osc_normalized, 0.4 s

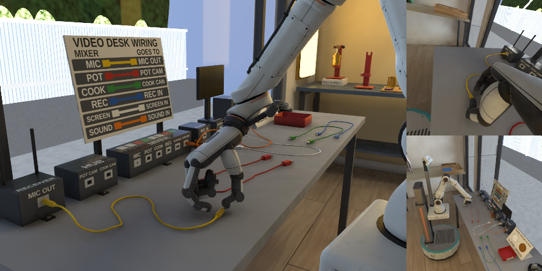R 439 143 14, -31 16 -94, 46 89 0, 11, tips 24 44 155, 25 90 156, 9 62 106, -14 57 93, -30 56 84. Base. Camera -25 703 372, 65 -72 -25, -74 -67 0

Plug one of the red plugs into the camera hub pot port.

[0.069, -0.036, 0.211, 0.007, 0.005, -0.339, 0.82, 0.000, 0.000, 0.000, -0.006, 0.003, 0.000, 0.000, 0.000, 0.000, 0.000, 0.000, 0.000, 0.000, 0.000, 0.000, 0.000, 0.000, 0.000]
